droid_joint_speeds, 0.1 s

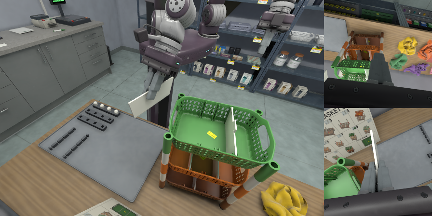R joints 36 0 23 121 -60 26 -80, 303 -467 425, 6 -51 -86, -99 -12 0, 8. L joints -19 1 24 99 23 44 -64, 416 -2 480, 13 -34 -93, 93 37 0, 0. Torso joints 922. Base. Camera 567 -671 680, -52 51 -68, 67 74 5

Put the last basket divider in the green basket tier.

[-0.56, 0.20, -0.48, -0.21, 0.72, 0.19, -0.92, 1.00, 0.00, 0.00, 0.00, 0.00, 0.00, 0.00, 0.00, 1.00, 0.000, 0.000, 0.000, 0.00]
